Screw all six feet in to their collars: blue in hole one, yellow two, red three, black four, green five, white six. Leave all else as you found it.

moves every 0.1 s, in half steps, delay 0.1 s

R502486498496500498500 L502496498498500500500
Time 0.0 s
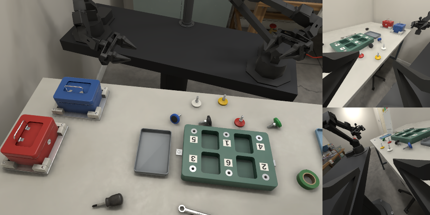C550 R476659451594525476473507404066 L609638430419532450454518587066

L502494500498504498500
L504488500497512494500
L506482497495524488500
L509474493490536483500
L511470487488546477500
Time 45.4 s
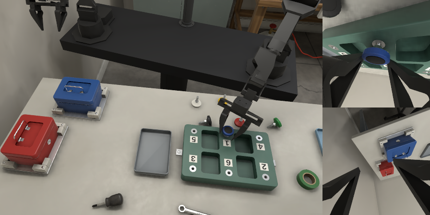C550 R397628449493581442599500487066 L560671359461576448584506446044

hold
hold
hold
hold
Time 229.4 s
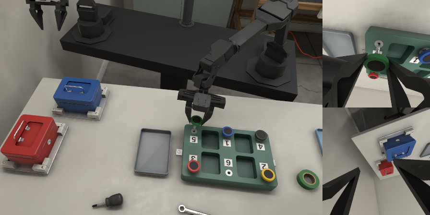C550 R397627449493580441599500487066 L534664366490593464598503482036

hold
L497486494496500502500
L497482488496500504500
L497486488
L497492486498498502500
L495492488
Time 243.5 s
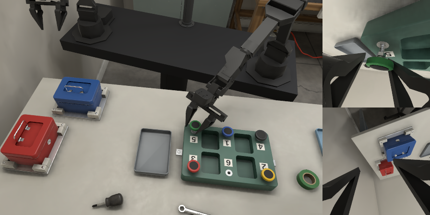C550 R397627449493580441599500487066 L530669364452572450575505435043

L451464450494508505500
L491450445493506509500
L536448471
L570460500493498509500
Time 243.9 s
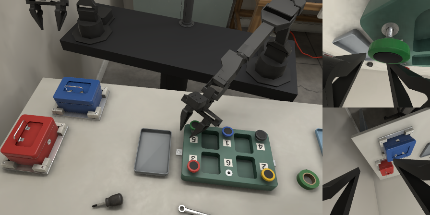C550 R397627449493580441599500487066 L525668358450572452572504431041

L579464535
L579464553
L547470554492496503500
L504476548494496503500
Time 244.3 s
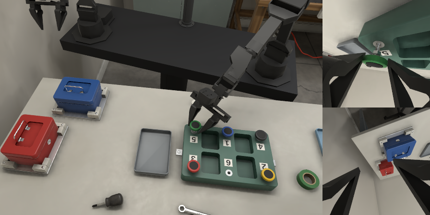C550 R397627449493580441599500487066 L533669365448571452572506431044

L461482517498496502500
L429482488498500500500
L416482455496504500500
L411478442
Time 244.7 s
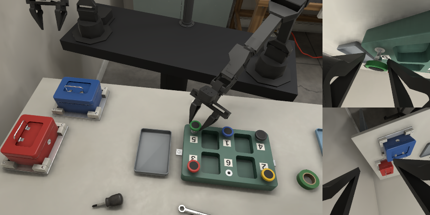C550 R397627449493580441599500487066 L533669367451572451576507435043

L444462439492508505500
L489446441493506509500
L533446469491502509500
L568460498
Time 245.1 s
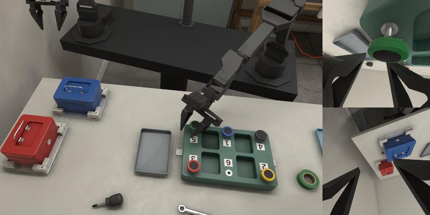C550 R397627449493580441599500487066 L525668358450571451573504431041

L575466536
L575468556
L547476554494498503500
L506482548
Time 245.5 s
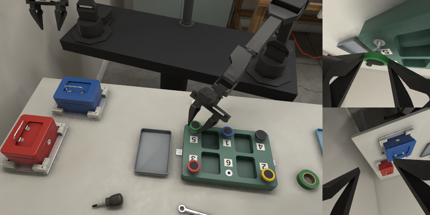C550 R397627449493580441599500487066 L533668365448570452572506431043

L463490517498496500500
L431490488498500500500
L414488457
L411484444496508500500
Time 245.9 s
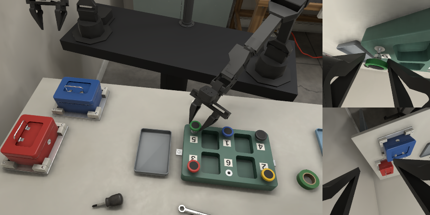C550 R397627449493580441599500487066 L532669366451572450576506435043

L446464438494508505500
L489446443493506507500
L535448467493502509500
L566462498
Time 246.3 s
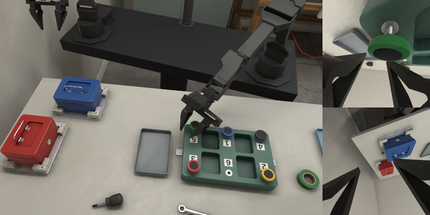C550 R397627449493580441599500487066 L525668358449571451572504431041

L575470536
L574470560
L549478560
L509482553494496501500
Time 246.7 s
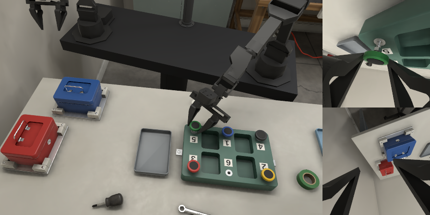C550 R397627449493580441599500487066 L533668365448570452572507431043

L466490521498496500500
L433490488498500498500
L416486459
L413482445
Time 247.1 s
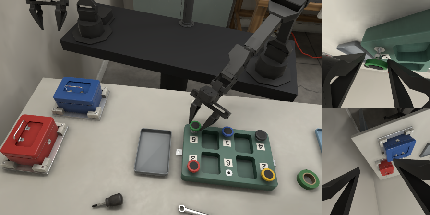C550 R397627449493580441599500487066 L532669366452572450576506435043

L449464442494508505500
L491446445493506509500
L536448471
L566462500
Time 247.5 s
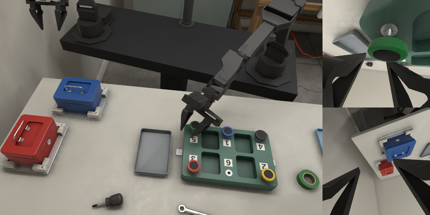C550 R397627449493580441599500487066 L526668358450571451573504431041

L574466538
L575468556
L549474556
L508478549
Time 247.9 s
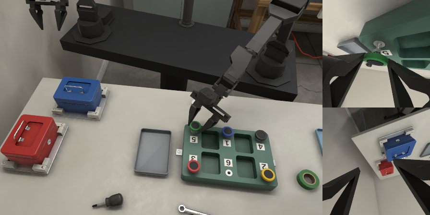C550 R397627449493580441599500487066 L533668366448571452572507431043

L464486519496496500500
L433488492498500498500
L432486480
hold
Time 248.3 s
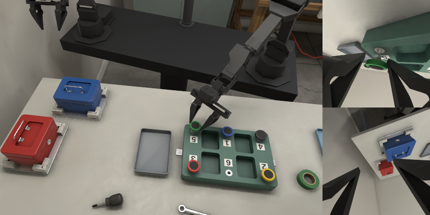C550 R397627449493580441599500487066 L534670368451572450576507435043

L453486508
hold
hold
hold
